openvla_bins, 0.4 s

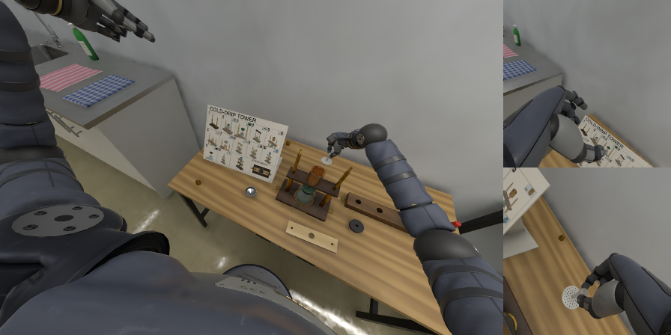R 335 -60 710, 0 60 80, -1 -80 60, 2, tips 15 35 124, 16 58 125, 7 45 63, -10 42 56, -22 41 51. L -243 -311 380, 67 8 74, 49 70 -52, 46, tips 15 -5 124, 15 -89 125, 6 -43 74, -10 -40 66, -21 -39 59. Base. Camera 1452, 0 -60 -80

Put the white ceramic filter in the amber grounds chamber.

102 124 60 127 139 140 2 128 128 128 128 128 128 128 128 128 128 128 128 128 128 128 128 128 128 128 128 128 128 128 128 128 128 128 128 128 128 128 128 128 128 128 128 128 128 128 128
